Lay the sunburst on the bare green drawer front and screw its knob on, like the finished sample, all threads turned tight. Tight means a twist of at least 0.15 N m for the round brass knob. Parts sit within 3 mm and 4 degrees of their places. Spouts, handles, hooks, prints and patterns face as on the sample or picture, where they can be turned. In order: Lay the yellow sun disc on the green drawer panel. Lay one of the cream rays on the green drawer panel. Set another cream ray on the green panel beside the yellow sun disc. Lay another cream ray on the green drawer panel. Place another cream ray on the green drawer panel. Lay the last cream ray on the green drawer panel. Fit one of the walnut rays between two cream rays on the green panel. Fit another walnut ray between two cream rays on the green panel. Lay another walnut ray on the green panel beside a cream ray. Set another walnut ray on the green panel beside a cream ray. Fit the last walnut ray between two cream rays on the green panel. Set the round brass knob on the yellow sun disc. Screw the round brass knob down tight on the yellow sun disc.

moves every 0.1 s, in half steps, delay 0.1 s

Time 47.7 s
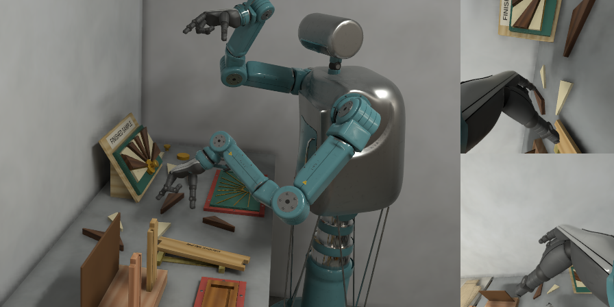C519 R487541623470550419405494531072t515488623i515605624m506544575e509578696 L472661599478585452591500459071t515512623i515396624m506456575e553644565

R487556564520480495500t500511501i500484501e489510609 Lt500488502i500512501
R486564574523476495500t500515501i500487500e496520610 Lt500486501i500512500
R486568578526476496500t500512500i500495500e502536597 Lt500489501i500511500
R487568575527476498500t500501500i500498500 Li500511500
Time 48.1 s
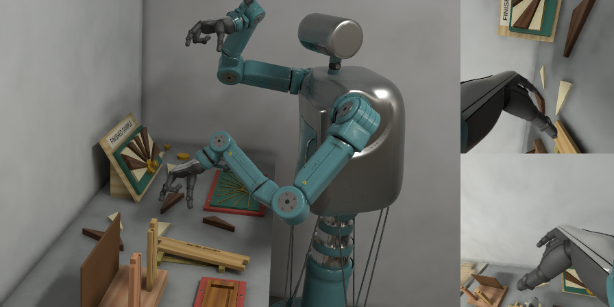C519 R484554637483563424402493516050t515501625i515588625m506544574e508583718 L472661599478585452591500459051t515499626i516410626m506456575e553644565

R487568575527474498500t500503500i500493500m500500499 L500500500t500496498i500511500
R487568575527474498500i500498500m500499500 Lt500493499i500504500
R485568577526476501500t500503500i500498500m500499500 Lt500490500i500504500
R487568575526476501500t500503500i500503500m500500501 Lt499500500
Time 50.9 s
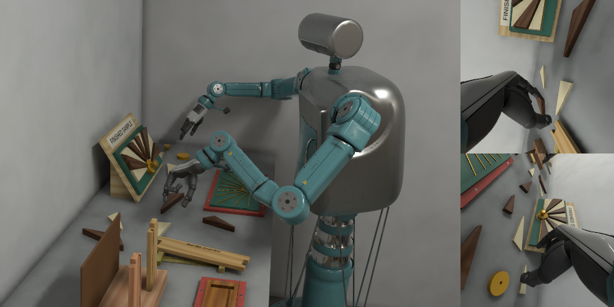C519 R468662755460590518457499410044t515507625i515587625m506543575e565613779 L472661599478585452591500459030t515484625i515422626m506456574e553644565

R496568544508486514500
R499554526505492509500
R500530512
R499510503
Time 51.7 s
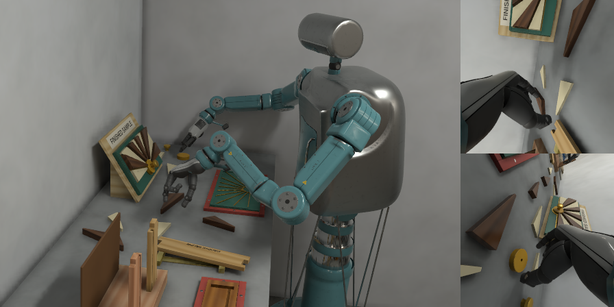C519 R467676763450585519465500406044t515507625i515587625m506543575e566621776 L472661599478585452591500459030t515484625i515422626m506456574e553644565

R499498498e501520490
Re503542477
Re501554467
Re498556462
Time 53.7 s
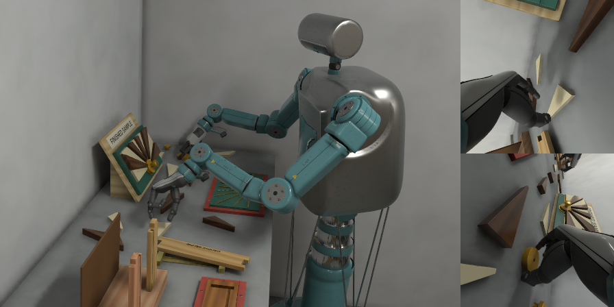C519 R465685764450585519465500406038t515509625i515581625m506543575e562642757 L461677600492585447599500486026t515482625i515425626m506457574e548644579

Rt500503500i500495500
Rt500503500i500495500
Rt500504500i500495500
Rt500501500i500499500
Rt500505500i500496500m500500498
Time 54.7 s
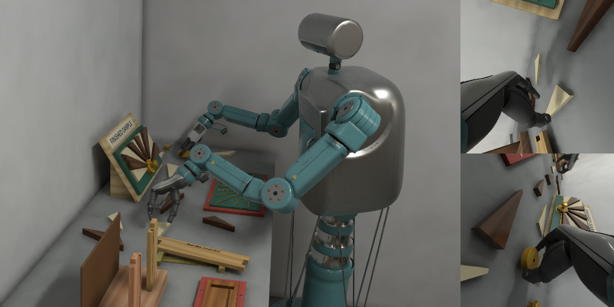C519 R467678762450585518467500405032t515513625i515575625m506544570e564641760 L461677600493585447599500486026t515482625i515425626m506456574e548644580

R544450450500476500500m500500497
R557470433500468500500
R566486423497464499500t500512499m500500497e540512497
R567496422497462499500
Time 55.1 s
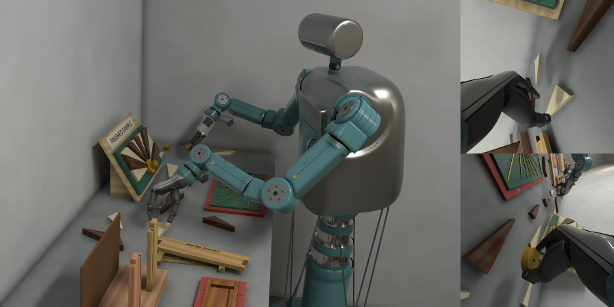C519 R478670749447585507488500401032t515513625i515575625m506544567e572642762 L461677600493585447599500486026t515482625i515425626m506456574e547644580

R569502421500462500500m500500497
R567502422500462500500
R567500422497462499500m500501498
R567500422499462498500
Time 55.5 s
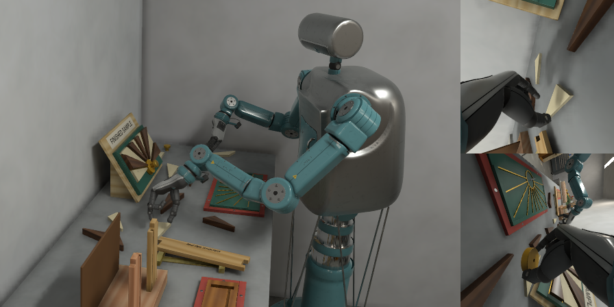C519 R493670731447585492516500401032t515513625i515575625m506544564e579643761 L461677600493585447599500486026t515482625i515425626m506456574e548644580

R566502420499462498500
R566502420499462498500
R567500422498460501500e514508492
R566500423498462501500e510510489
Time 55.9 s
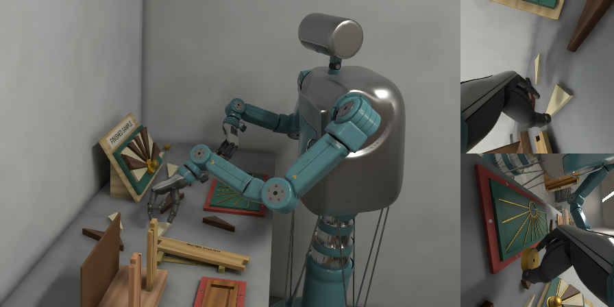C519 R508670714452585478543500410032t515513625i515575625m506545564e584644760 L461677600493585447599500486026t515482625i515425626m506456574e548644580

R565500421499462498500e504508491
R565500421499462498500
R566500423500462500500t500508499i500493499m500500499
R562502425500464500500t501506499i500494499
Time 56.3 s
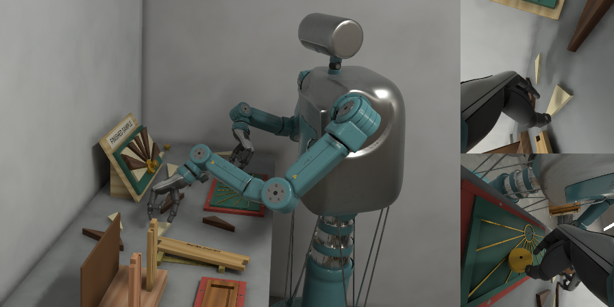C519 R523670697460585465566501425014t515525624i516563624m506545563e584646758 L461677600493585447599500486026t515482625i515425626m506456574e548644580

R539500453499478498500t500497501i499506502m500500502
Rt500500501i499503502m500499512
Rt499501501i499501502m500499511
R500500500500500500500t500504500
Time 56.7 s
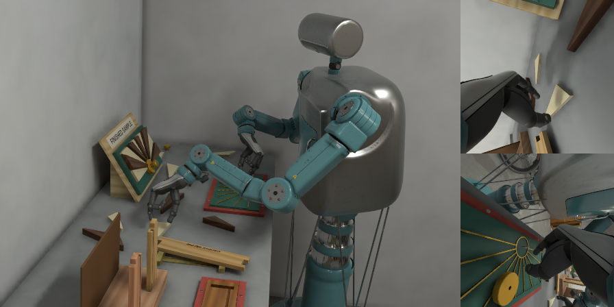C519 R528670691464585461573500432013t515526624i515565625m506543572e583647757 L461677600493585447599500486026t515482625i515425626m506456574e548644580

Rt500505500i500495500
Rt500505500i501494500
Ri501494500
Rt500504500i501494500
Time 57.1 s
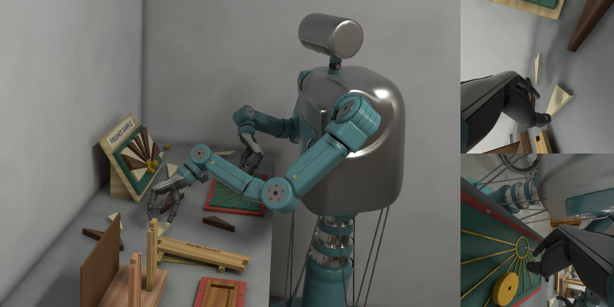C519 R528670690464585461573500432005t515532624i516559626m506544574e583647757 L461677600493585447599500486026t515482625i515425626m506456574e548644580

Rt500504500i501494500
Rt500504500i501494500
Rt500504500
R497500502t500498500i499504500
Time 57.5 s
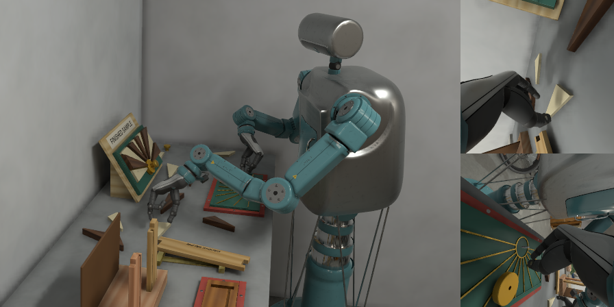C519 R528670690464585461573500432000t515536624i517553626m506544574e583647757 L461677600493585447599500486026t515482625i515425626m506456574e548644580

R479500508502496499500t500492500i498513499
R462500514503490498500t500486500i498521500
R450502518505486497500t500483500i499524499
R447502520505486497500t500482500i500520499
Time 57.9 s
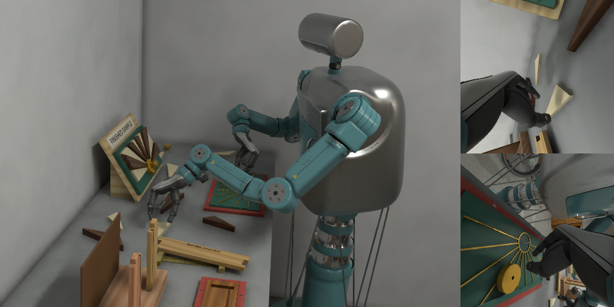C519 R521671693468586461577501437018t515524624i515571626m506544574e574646757 L461677600493585447599500486026t515482625i515425626m506456574e548644580

R454504516505490497500t500482500i500516499
R467506511504492500500
R483504506
hold
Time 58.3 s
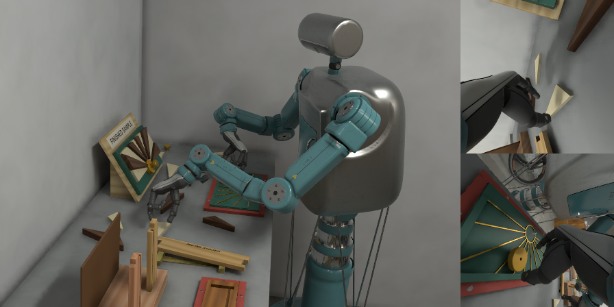C519 R514672696471588462581501442043t515507624i515586625m506544574e566645756 L461677600493585447599500486026t515482625i515425626m506456574e548644580

hold
hold
R502520499
R503540498
R503540498
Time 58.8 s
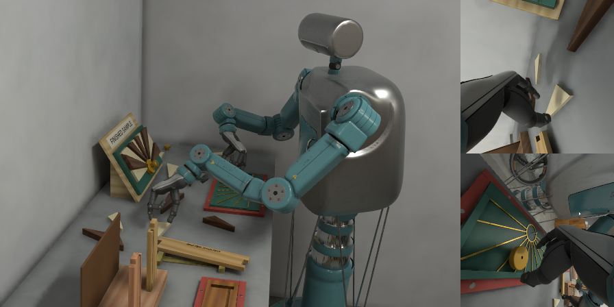C519 R514674695471588462581501442044t515507624i515587625m506544574e567645756 L461677600493585447599500486026t515482625i515425626m506456574e548644580

R503530501
R500518500
R500510500
hold
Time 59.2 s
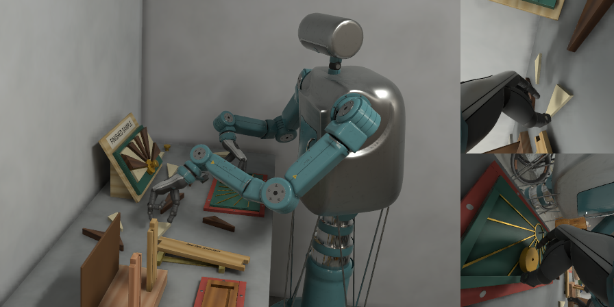C519 R514680695471588462581501442044t515507624i515587625m506544574e568646755 L461677600493585447599500486026t515482625i515425626m506456574e548644580

hold
Rt500504500i500496500
Rt500506500i500494500
Ri500494500
Rt500504500i500494500
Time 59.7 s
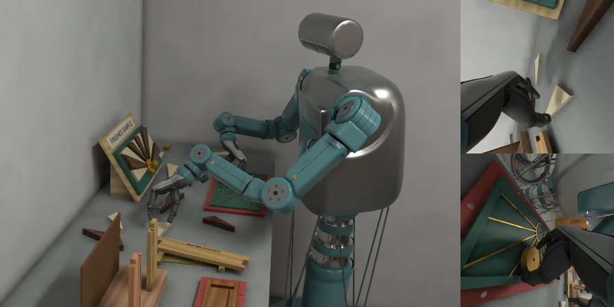C519 R514680695471588462581502442038t515510624i515582625m506544574e568646755 L461677600493585447599500486026t515482625i515425626m506456574e548644580

Rt500503500i500495500
Rt500503500i500495500
Rt500501500i500499500
Rt500505500i500495500m500500499
Rt501509499i501491499m500500497
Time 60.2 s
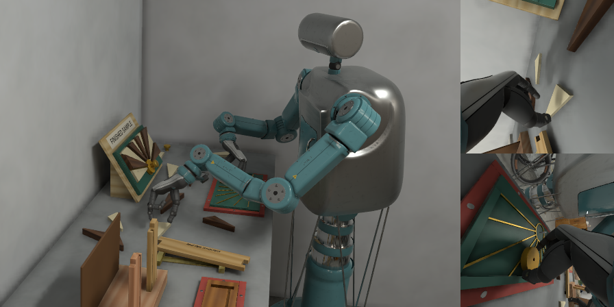C519 R514680695471588462581502442034t515512625i515578625m506544574e568646755 L461677600493585447599500486026t515482625i515425626m506456574e548644580

Rt501510499i501490499
R500498500t501512499i501489499m500500497
R502486499i501488499m500500497
R507470496t500511499m500500497
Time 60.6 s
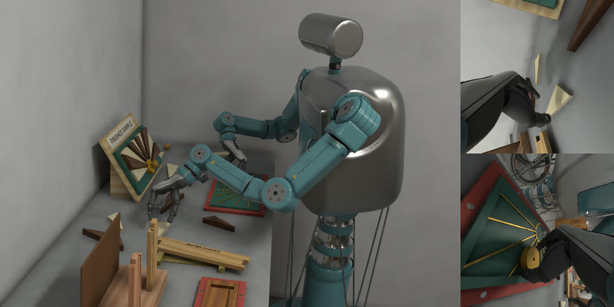C519 R514679695471588462581502442032t515514624i515577626m506544570e568646755 L461677600493585447599500486026t515482625i515425626m506456574e548644580

R521460488m500500497e503500501
R537458476
R555470464497500499500i501489498m500500497
R568486459
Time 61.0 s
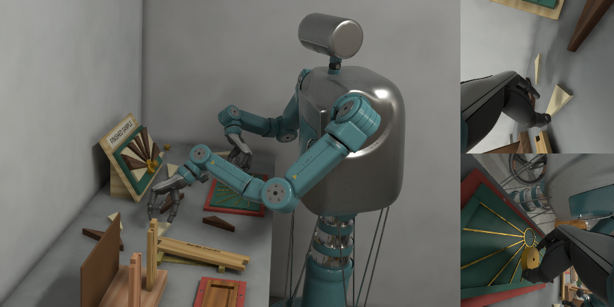C519 R522671691471587462581502442032t515514624i515577626m506544567e571646756 L461677600493585447599500486026t515482625i515425626m506456574e548644580

R564500459
R552508466497500499500m500501497
R536514478
R522516487
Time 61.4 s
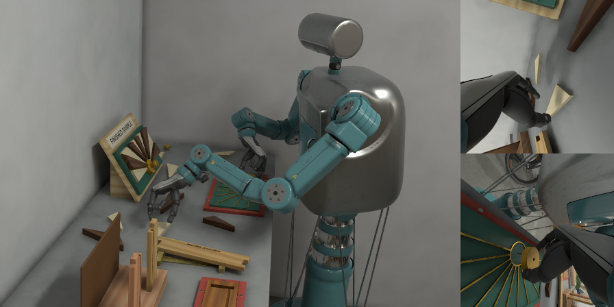C519 R533672684471587460581501441032t515514624i515577625m506545563e579648755 L461677600493585447599500486026t515482625i515425626m506456574e547644580

R510510494499498498500
hold
hold
R498506501 L501520502
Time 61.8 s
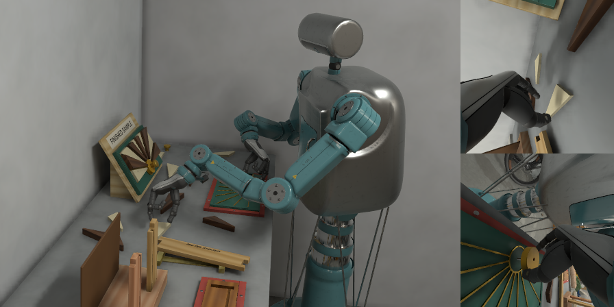C519 R535674683472587460581500442032t515514624i515577625m506545563e580648755 L461677600493585447599500486026t515482625i515425626m506456574e548644580

R498510501 L501538502
R500512500 L500540500500502500500
R500510500e508506493 L500530500t500496500i500504500
R500512500 L500520500t500494500i500506500
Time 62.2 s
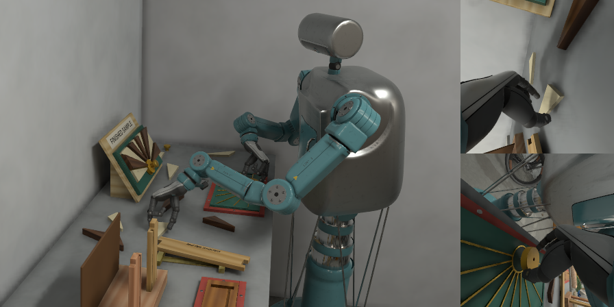C519 R535676683472587460581500442032t515514624i515577625m506545563e581649754 L461684600493585447599500486025t515481625i515426626m506457574e549645580

R500516500 L500510500t500494500i500506500
R500518500 Lt500495500i500506500
R500518500 Lt500495500i500506500
R500516500 Lt500495500i500506500
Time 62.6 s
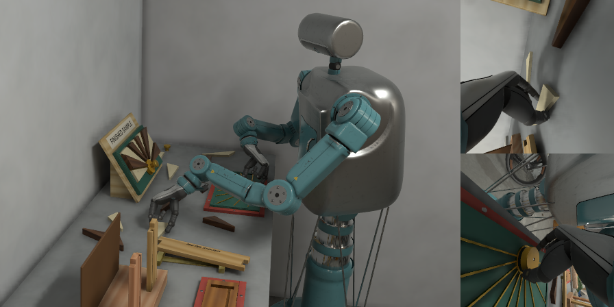C519 R535680683472587460582500442032t515514624i515577625m506545563e582649753 L462686600492585447599500485016t515475625i515432626m506457574e549646581

R500512500t500508499i501492499 Lt500498499i500504499
R500506500t500503500i500497500 Lt500494498i501507498m500500498
Rt500499500i500501500 Lt501490497i502511496m500500497
Rt500499500i500501500 Lt501489497m500500497
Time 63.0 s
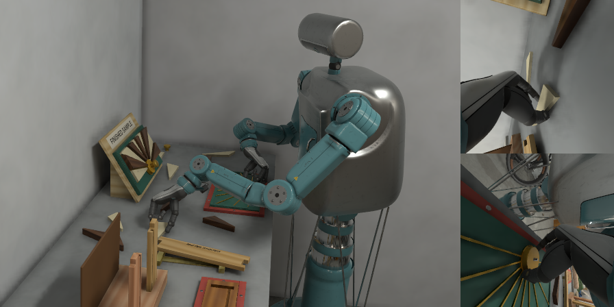C519 R535681683472587460581500442034t515513625i515578626m506545563e582649753 L462685600492585448599500485014t515475624i515434625m506456573e549646581

Rt500498500i500502500 Lt501488497i501510497m500500497
Rt500498500i500502500 Lm500500497
Rt500495500i500506500m500500502 Lm500500497
Rt500496500m500499506 Lt500489498m500500497
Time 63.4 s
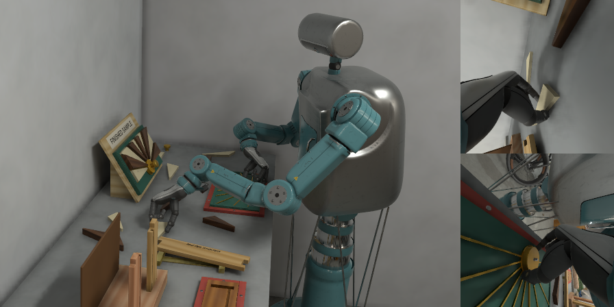C519 R535681683472587460581500442038t515510625i515581626m506545563e582649753 L462686600492585448599500486014t516474624i515434625m506456569e549646581

Rt500498500
Rm500500506 Lm500500497
Rm500500506
Lm500500497
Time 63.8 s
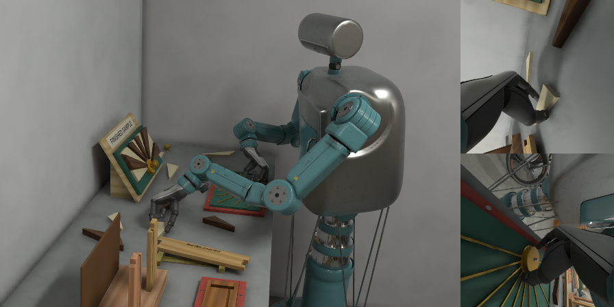C519 R535681683472587460581500442041t515508624i515585625m506544571e582649753 L461685600492585448599500486014t515474624i515434625m506456566e549646581

R500496500 L501498502
R500484500 L501482502500502500500
R498470501500502500500m500500501 L505462504500506500500m500499499
R487460510502510499500 L512448509500516500500
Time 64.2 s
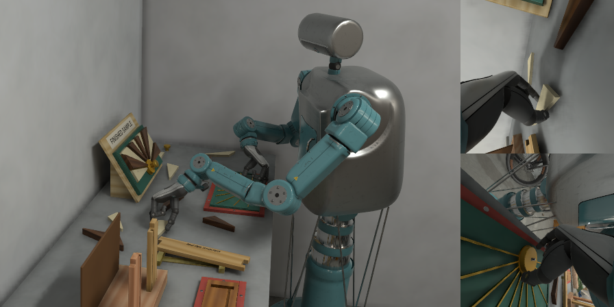C519 R534678683471587460581500442041t515508624i515585625m506544574e581649754 L462682600491585448599500483014t515474624i515434625m507456564e549645580

R475458520502520499500t500502500i500498500 L522446513500526500500
R463468532502530499500t500508500i500492500 L526458517500534500500
R456482539502536499500t500511500i500488500e509496506 L530474519500538500500
R450494542502538496500t500511500i500489500e511498503 L531488521500540500500
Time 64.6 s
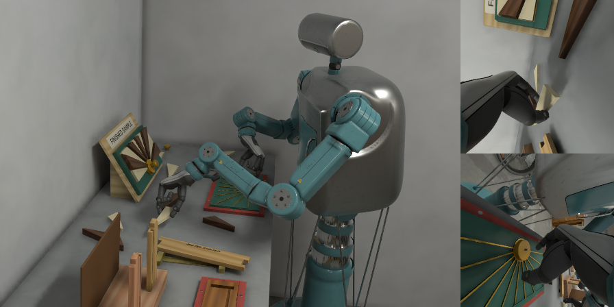C519 R527671689465588468568500427032t515514625i515578626m506544574e581647756 L467672604479585451592500461014t515474624i515434625m507455563e553646572

R450498542502538496500t500508500i500495500e510498501 L530496519502538499500
R450500542503540498500t500502500i500497500 L527498518501538497500
R450502542502540499500t500498500 L530500519499538498500
R450500542501538497500t500502499i500494499m500500499 L530500519500540500500
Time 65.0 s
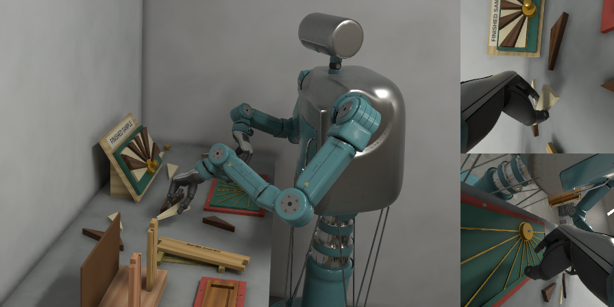C519 R516671699459589480544500410023t515520625i515572626m506544574e583647756 L473672609466585459577500436014t515474624i515434625m507455563e557646564

R450500542502538496500t500502500i500499500m500500501 L529500517502540499500
R449498540502540496500m500500501 L527500518502538499500
R450500542501540497500i500502500m500500501 L527500518502538499500
R449500543501540497500 L527502518500538500500
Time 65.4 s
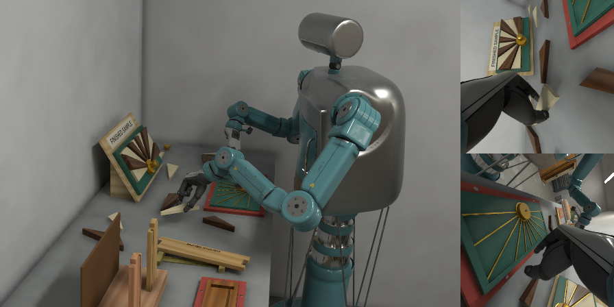C519 R505671708458591493516500401021t515522625i515571625m506544575e581647756 L479672613456585471555500416014t515474624i515434625m507455563e560644556

R448500541501538497500e487510489 L527500518500538500500
R448500541501538497500e483510487 L527500518502540499500
R450500542501538497500 L527500518501540497500
R450498542501538497500 L526500517499538498500
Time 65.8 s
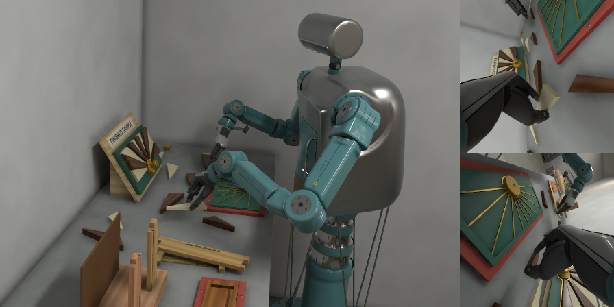C519 R494671718460592505487500401021t515522625i515571625m506544575e578649754 L484672618450585485528500404014t515474624i515434625m507455563e561640549

R448498541501540497500 L527500518500538500500
R448500541499540498500 L526500517502540499500
R449500543499538498500 L526500517501540497500
R449500543499538498500 L526500517499538498500
